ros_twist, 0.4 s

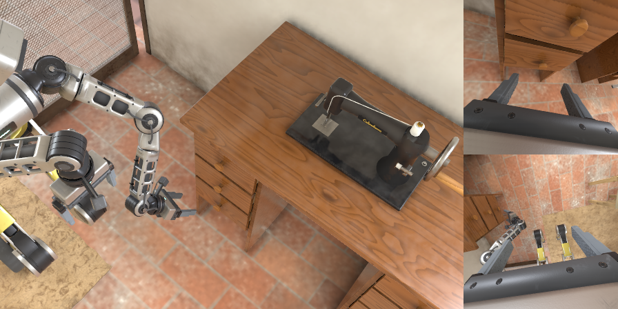R 465 20 1028, 0 0 -100, 0 -100 0, 110. L 431 332 436, 34 69 -64, 94 -25 23, 80. Camera 951 -163 2006, -29 42 -86, 77 63 5

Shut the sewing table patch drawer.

finished: true
